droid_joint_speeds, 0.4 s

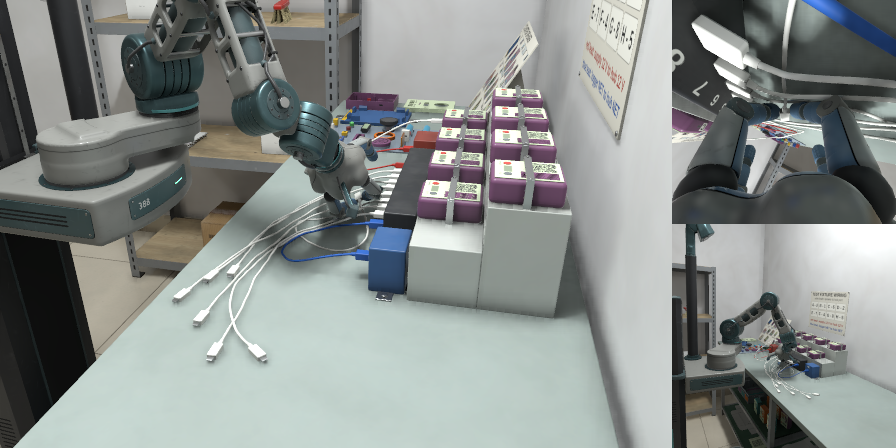R joints -59 91 44 116 -53 31 -171, 486 209 845, 11 74 -66, -97 24 10, 77, tips 0 -20 158, 23 0 158, 0 76 158, -77 0 158. Torso joints 570. Base. Camera 743 -795 1276, -26 86 -44, 96 28 -1

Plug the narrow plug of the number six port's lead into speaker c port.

[0.00, -0.05, -0.12, 0.03, 0.00, 0.09, 0.18, 0.52, 0.000, 0.000, 0.000, 0.000, 0.000, 0.000, 0.000, 0.000, 0.000, 0.000, 0.000, 0.000, 0.000, 0.000, 0.000, 0.000]
